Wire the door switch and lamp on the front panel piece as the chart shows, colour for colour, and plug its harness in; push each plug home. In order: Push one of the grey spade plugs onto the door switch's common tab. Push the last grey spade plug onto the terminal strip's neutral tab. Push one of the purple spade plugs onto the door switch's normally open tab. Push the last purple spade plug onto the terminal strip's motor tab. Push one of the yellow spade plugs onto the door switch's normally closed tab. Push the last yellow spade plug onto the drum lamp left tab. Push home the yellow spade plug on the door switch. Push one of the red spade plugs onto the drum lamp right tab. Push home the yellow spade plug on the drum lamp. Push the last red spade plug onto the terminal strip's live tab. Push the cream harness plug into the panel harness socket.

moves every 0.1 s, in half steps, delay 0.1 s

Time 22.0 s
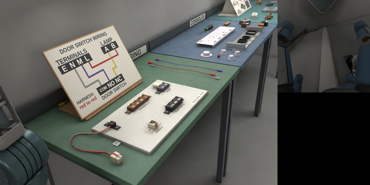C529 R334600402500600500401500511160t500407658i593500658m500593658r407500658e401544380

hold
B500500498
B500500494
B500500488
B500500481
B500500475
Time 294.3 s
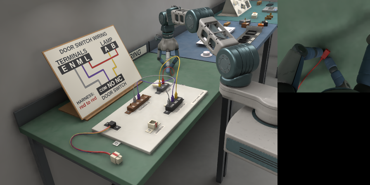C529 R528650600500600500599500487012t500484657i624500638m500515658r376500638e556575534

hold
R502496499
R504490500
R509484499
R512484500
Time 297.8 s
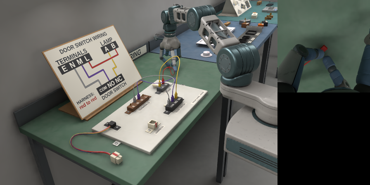C529 R531649600500600500600500508004t500488656i622500640m500511656r378500640e557573534

R493504500m500501501
R495506499
R495508499t500496502
R495508499
R495508499
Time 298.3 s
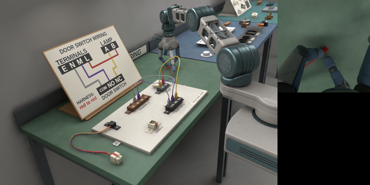C529 R529649600499600500600501508007t500487658i624500638m500513657r376500638e557574534

R496506500
R496506500
R496506500
R495504499
R495502499t500501500
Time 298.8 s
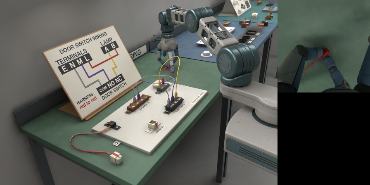C529 R528650600499600500600501508009t500485658i624500638m500513657r376500638e556575534

hold
hold
hold
Rt500504498i498500502m500496498r501500501
R500502500i497500503r505500504
Ri496500504r506500505
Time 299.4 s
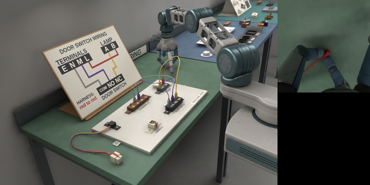C529 R527650600500600500600501508007t500487658i624500638m500513657r376500638e556576534

Ri495500505r506500505
Ri494500505
Ri497500502r504500503
hold
Ri498500501r503500502
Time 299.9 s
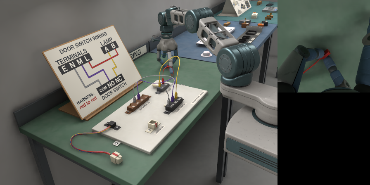C529 R527651600500600500600500508005t500488657i617500644m500513657r383500644e556576534

R500502500i497500502
hold
R500500500
R501494497500498500500
R501486495500496500500
R500474488500488500500e498482485
R499466482500480500500e496474479
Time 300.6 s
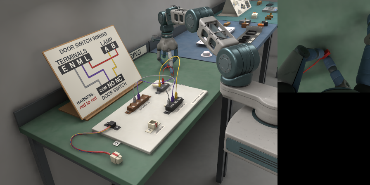C529 R527649599500600500600501509005t500488657i614500646m500513657r386500646e556574534

R497466476500468500500e495470477
R497472476500456500500t500502499
R498478473500444500500r499500500
R496480470500438500500i501500500
R496478470500436500500
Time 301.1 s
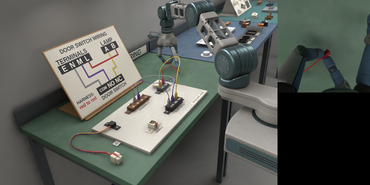C529 R527642594499600500591501542006t500488657i614500646m500513657r386500646e555566528

R496480470499434498500
R492482467499434498500i501500499r499500499
R488484465500434500500i503500497
R484488463500436500500
R483492461500436500500i499500500r501500500
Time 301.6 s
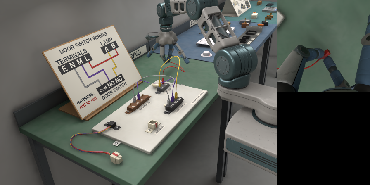C529 R525637585500600500550500586006t500488657i616500645m500513657r384500645e555558521

R481492460499434498500
R480492459499434498500
R480494459497436499500
R477494458498436501500
R468494451500436500500
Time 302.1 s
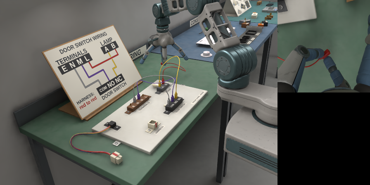C529 R519635573500600499487501599006t500488657i615500645m500513657r385500645e554551512

R456496443500436500500
R444498435499442498500
R436500433499448498500
R432500431500454500500
R430502428498458501500
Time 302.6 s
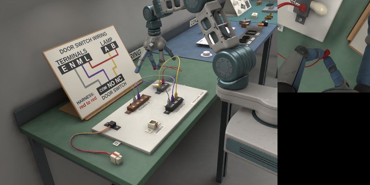C529 R506634557501600500437501578006t500488657i615500645m500513657r385500645e548548503

R435504427498466501500
R435506427500476500500
R438508425500486500500
R440512424500492500500
R443512422
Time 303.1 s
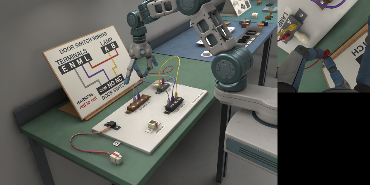C529 R490635539501600500421501561006t500488657i615500645m500513657r385500645e542547495

R450512421500496500500
R470510420
R496508423
R523504434500500500500
R539502448502500499500
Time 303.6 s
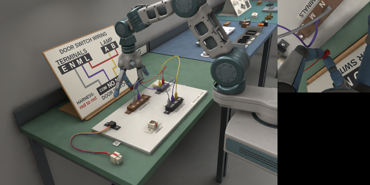C529 R480638518501600500419501559006t500488657i615500645m500513657r385500645e537546484

R541500463503500498500
R533500473
R523500484
R515500491501500497500
R509500495
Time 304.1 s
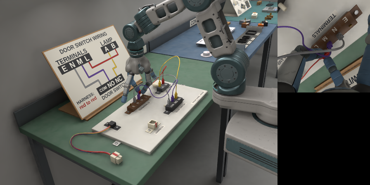C529 R489639509501600502419500559006t500488657i615500645m500513657r385500645e544540477

hold
hold
hold
R500504500
R499510498
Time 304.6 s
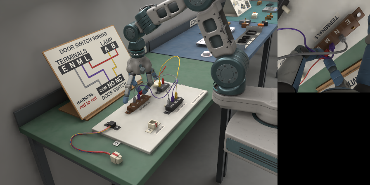C529 R490639508503600502419501559006t500488657i615500645m500513657r385500645e544540476

R499514498
R499514498
R500512500
R500510500
hold
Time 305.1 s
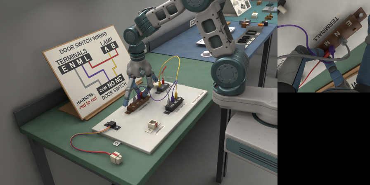C529 R490642508503600502419501559005t500488657i615500645m500512657r385500645e543541477

R500502500
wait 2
R500492500t500502499i500500501
R502482503502500499500i499500501m500497499r501500501
R511482514510500494500i498500502
R517488525517500490500i498500501r502500502
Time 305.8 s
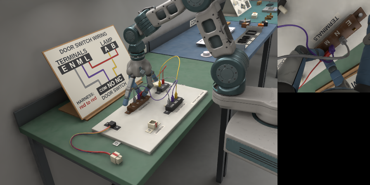C529 R490641508503600503419501559005t500488657i615500646m500512657r385500645e544541476

R516496523516500488500i498500501
R512500516511500491500
hold
R503500501503500498500
hold
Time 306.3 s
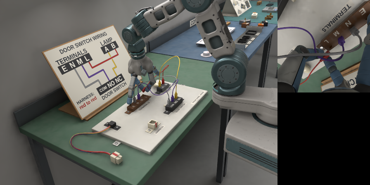C529 R493639513510599513419500559005t500488657i614500646m500512657r387500647e542541475

hold
hold
R500508500
R500514500
R499512498
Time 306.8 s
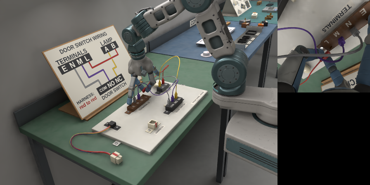C529 R493640513510599513419500559005t500488657i616500644m500512657r387500647e542541474

R498508497502500499500
R497502495498500501500i496500503
R496496493495500503500
R493494492493500504500
R493494492494500506500i497500502
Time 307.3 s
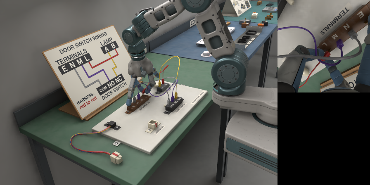C529 R492640511508599510419501559005t500488657i614500646m500512657r387500647e542541475

R493494492492500507500
R495496491491498505500
R495498491491500505500
R495500491492500507500
R496502493492500507500
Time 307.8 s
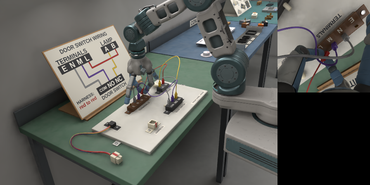C529 R491639509503600504419501559005t500488657i613500647m500512657r387500647e544540476

R495502496491500505500
hold
hold
hold
hold
Rt500506497m500491495
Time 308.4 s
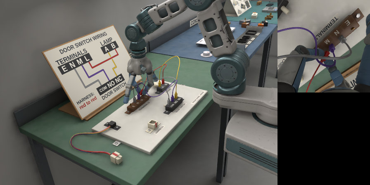C529 R490640508501600499419501558005t500488657i612500647m500512657r387500647e545540478

Rt500512494i498500502m500483490r503500502
R500498500t500516490i496500503m500476484r506500504
R500496500i493500504m500476484r507500505
R500492504t500515491i493500504m500475484r507500504
R501490509i493500504r505500503
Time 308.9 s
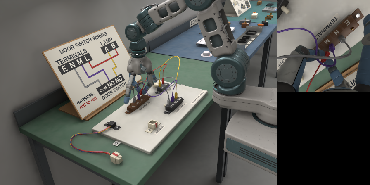C529 R490639508501600499419501558002t500491656i608500650m500511656r393500651e545540477

R502492508i494500504
Ri494500503r504500502
Ri494500503
hold
R501502502t500513493m500478487r503500501
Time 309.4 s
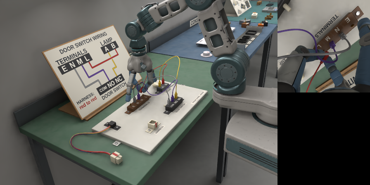C529 R490638509501600499419501558002t500490656i599500655m500511656r399500654e546540478

R508506509t500510495m500483491r504500501
R518510517t500507496m500487493r503500501
R518508517t500506497m500490494r502500501
R512504512t500505498m500492496
R505502504t500504498m500493496r499500500
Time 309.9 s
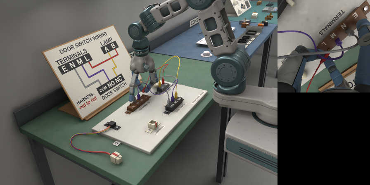C529 R493640512501600499419501558003t500490656i598500656m500512657r403500656e547540479

Rt500503498i502500499m500494497r497500499
Rt500503498i505500498m500495497r495500498
Rt500503499i506500497m500495498r494500497
R498504497t500503499i507500496r494500497
R495506496i506500496m500496498r494500496
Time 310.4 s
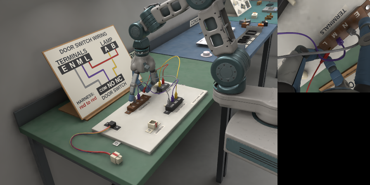C529 R493640513501600499419501558004t500489657i602500654m500512657r398500654e547540480

R494506494i506500497r495500497
R496504493i504500497r495500497
R496502493t500502499i503500498
R496498493i502500498r497500498
R495496491i502500499
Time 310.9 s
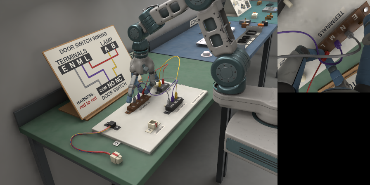C529 R492641511501600500419501559004t500489657i609500649m500512657r390500649e546540479

R494496490i502500499
R495498491r499500499
R496500493r499500499
R496502493
R494504494
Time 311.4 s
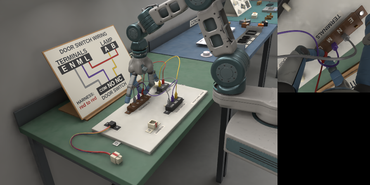C529 R491640509501600500419501559004t500489657i612500648m500512657r389500648e545540478

hold
R499502498
hold
hold
hold
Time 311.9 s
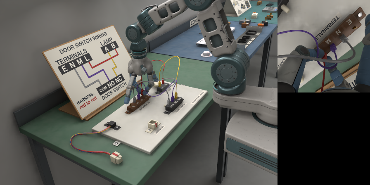C529 R490640508501600500419501558004t500489657i612500648m500512657r388500648e545540478

Rt500504498i501500499m500494497r499500499
Rt500509495i500500501m500486493r500500501
R500498500t500515491i496500502m500478486r504500503
R500496500t500517490i493500505m500475484r507500504
R499492503i495500503r505500503
R497490507i493500504r506500503
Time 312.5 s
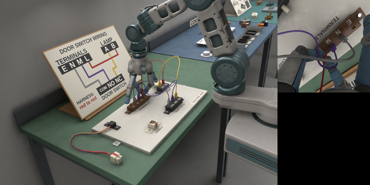C529 R490640508501600499419501558002t500490656i608500651m500511656r393500651e545540478

R499492505r508500504
Ri495500503
Ri495500502r506500503
hold
hold
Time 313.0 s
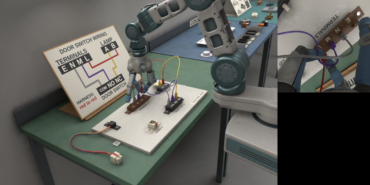C529 R490639509501600499419501558002t500490656i600500655m500511656r401500655e545540478

R500500500504500500500i498500501
R502502499509500499500
R501504497511500498500
R501506497512500497500
R502506496512500497500
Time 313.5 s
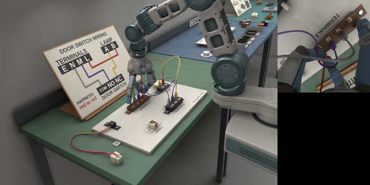C529 R490639509501600505419498558002t500490656i598500656m500511656r402500655e545540476

R501502497509500499500
R502504499
R501510502
R501516502
R501520502
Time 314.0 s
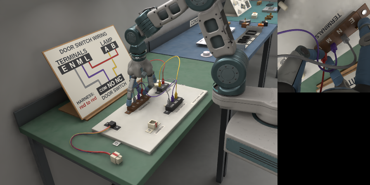C529 R490641509502599510419495558002t500490656i600500654m500511656r402500655e545540474

hold
R501512502
hold
hold
R501506502t500511494i495500502m500482489r501500501
R500502500t500508496m500487493
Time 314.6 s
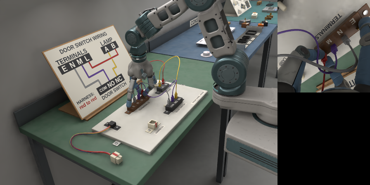C529 R491642509501599510419495558001t500490656i602500654m500511656r402500655e544540474

R500502500t500505498m500490495
Rt500504499i496500502m500493497
Rt500503499i499500501m500495498r498500499
Rt500502499i502500499m500496498r494500497
Ri505500497m500497498r491500495
